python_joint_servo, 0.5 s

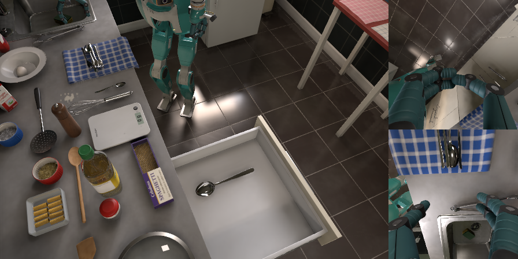R joints 87 89 -50 117 107 -100 102, 401 -304 1047, 0 0 -100, 65 -76 0, 90, tips 0 -54 146, 12 53 147, -12 53 147. L joints 87 91 -50 129 -71 96 49, 352 277 1036, 0 1 -100, 97 -23 0, 0, tips 0 6 128, 12 -3 130, -12 -3 130. Torso joints 452. Base. Camera 1309 571 1832, -51 -17 -84, -31 95 0
right.servo_j([1.515, 1.546, -0.866, 2.044, 1.860, -1.747, 1.780])
right.gripper.move(0.090)
right.move_thumb(0.000, -0.054, 0.146)
right.move_index(0.012, 0.053, 0.147)
right.move_middle(-0.012, 0.053, 0.147)
left.servo_j([1.525, 1.592, -0.872, 2.257, -1.238, 1.683, 0.851])
left.gripper.move(0.000)
left.move_thumb(0.000, 0.006, 0.128)
left.move_index(0.012, -0.003, 0.130)
left.move_middle(-0.012, -0.003, 0.130)
torso.move(0.452)
base.move(0.000, 0.000, 0.000)

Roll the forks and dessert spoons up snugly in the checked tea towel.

right.servo_j([1.605, 1.231, -0.942, 1.813, 1.724, -1.798, 1.851])
right.gripper.move(0.088)
right.move_index(0.012, 0.052, 0.147)
right.move_middle(-0.012, 0.052, 0.147)
left.servo_j([1.526, 1.593, -0.871, 2.258, -1.237, 1.683, 0.852])
left.move_thumb(0.000, 0.006, 0.129)
left.move_index(0.012, -0.002, 0.130)
left.move_middle(-0.012, -0.002, 0.130)
